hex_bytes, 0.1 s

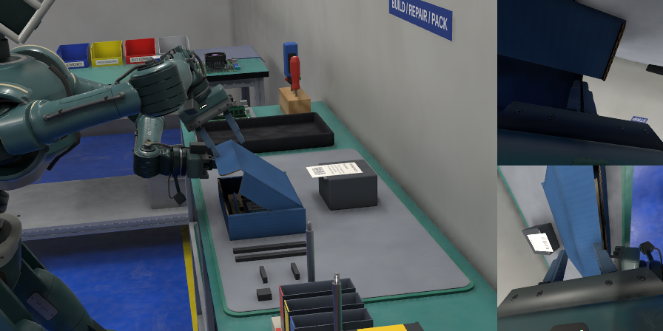R -75 513 1727, 45 89 5, -89 45 -11, 50. L -58 585 1816, 98 13 15, -15 3 99, 2. Base. Camera 684, -2 31 95, 100 6 0

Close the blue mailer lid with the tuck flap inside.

8057D88578008008008B0800800800800800800FFF800800800
